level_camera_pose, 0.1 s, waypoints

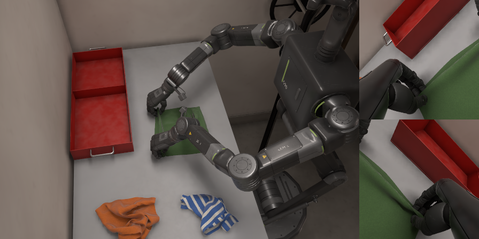R -99 1219 992, -2 100 -1, -94 -2 -34, 5, tips 15 33 124, 21 53 125, 4 52 125, -12 52 122, -28 54 110. L -75 1218 793, -2 100 0, 100 2 -4, 4, tips 15 -35 125, 22 -55 126, 4 -52 126, -13 -48 122, -28 -52 110. Base. Camera 1234, 0 79 62, 100 0 0
R475805498498600499406498466005t500500500i500500500m500500500r500500500l500500500 L481804448498600500600502496004t500500500i500500500m500500500r500500500l500500500 B500500500

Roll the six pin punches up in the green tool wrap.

R476806498500600499406500465000t500505500i500494499m500494500r500495500l501494499 L481806448499600500600501497000t500492500i499508498m500506500r500501500l500502500 B501500500
